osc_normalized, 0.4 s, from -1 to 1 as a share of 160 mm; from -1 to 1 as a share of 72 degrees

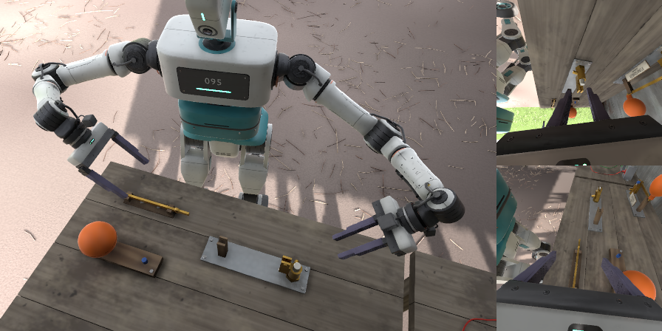R 375 -202 166, 12 67 -73, 98 -18 0, 114. L 510 391 175, 18 -70 -70, 97 25 0, 39. Base. Camera 862 163 972, -58 -4 -81, -12 99 4

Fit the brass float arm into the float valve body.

[0.011, 0.088, -0.445, 0.001, 0.002, 0.003, 0.30, 0.000, 0.000, 0.000, 0.000, 0.000, 0.000, 0.40, 0.000, 0.000, 0.000]
